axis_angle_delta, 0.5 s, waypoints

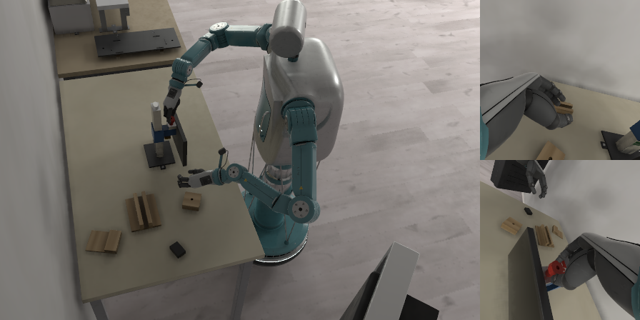R 505 -74 216, 8 13 -99, 49 86 16, 12, tips 8 27 124, 17 64 125, 7 45 63. L 448 237 223, 48 -67 -57, -81 -58 0, 30, tips 16 -24 124, 21 -70 125, 4 -69 125. Base. Camera 465 1312 1596, -13 -63 -76, -99 10 9

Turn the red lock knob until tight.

right position: 0.1 -0.1 0.0; rotation: 0.05 0.30 -0.95 1.4; gripper: 1.7; thumb: -0.1 -0.3 0.0; index: 0.0 0.4 0.0; middle: 0.0 0.0 0.1
left position: 0.0 0.0 0.0; thumb: 0.0 0.0 0.0; index: 0.1 0.0 0.0; middle: 0.0 0.0 0.0
base: 0.0 0.0 0.0
